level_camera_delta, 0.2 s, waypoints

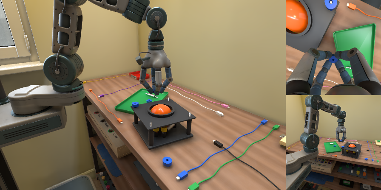R 44 246 643, 0 100 0, -10 0 99, 18, tips 0 -18 157, 18 0 156, 0 18 157, -19 0 157. Base. Camera 345, -1 38 92, 100 3 0

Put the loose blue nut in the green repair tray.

R486508518500537500485t500511495i485498492m500483492r517498491
